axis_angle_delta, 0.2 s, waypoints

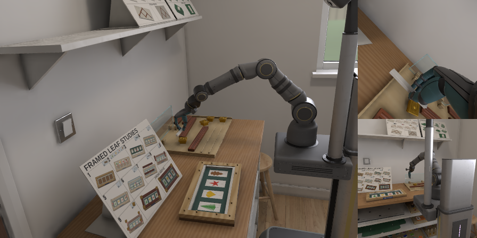R 631 83 126, 1 -1 -100, 100 -5 1, 6, tips 13 29 105, 18 47 106, 4 48 105. Base. Camera 170 1364 702, 32 -88 -36, -95 -32 -7

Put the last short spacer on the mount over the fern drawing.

position: -2.9 6.3 0.8; rotation: 0.02 0.03 1.00 13.5; gripper: 0.0; thumb: 0.1 0.8 -0.2; index: -0.1 -0.6 -0.2; middle: 0.0 -0.3 -0.1
base: 0.0 0.0 0.0
